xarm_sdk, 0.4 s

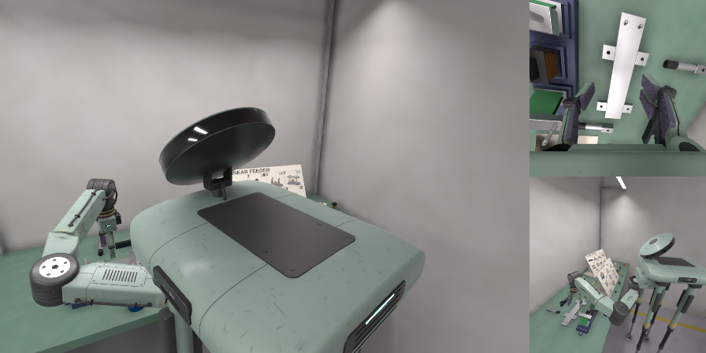R 707 130 957, 9 2 -100, 99 -8 8, 74. Base. Camera -350 326 1580, 69 -64 -33, -67 -74 3
arm.set_servo_cartesian([707.3, 129.6, 956.7, 175.2, -1.3, 85.5])
arm.set_gripper_position(523)
base.move(0.0, 0.0, 0.0)

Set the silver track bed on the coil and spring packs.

arm.set_servo_cartesian([720.8, 111.8, 935.3, 179.8, 0.2, 75.8])
base.move(0.1, 0.0, 0.0)
